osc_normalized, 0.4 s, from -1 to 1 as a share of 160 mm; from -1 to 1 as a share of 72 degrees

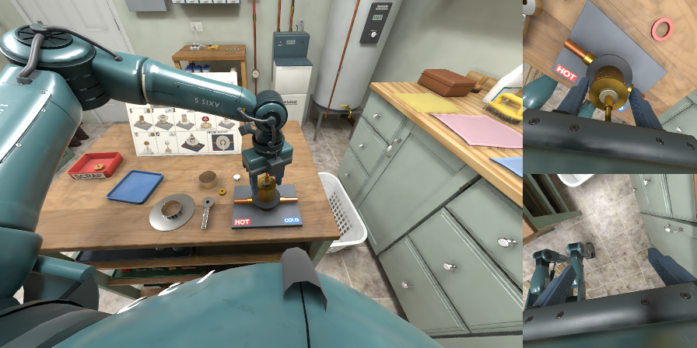R 311 -438 256, 0 0 -100, 0 -100 0, 110. L 422 52 104, -1 0 -100, 60 -80 -1, 62. Base. Head 10 46. Camera 109 14 468, 69 12 -72, 17 -99 0

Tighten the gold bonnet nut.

[0.000, 0.000, 0.000, 0.000, 0.000, 0.000, -1.00, -0.002, 0.003, 0.000, 0.010, -0.007, 0.638, -0.13, 0.000, 0.000, 0.000, 0.000, 0.000]
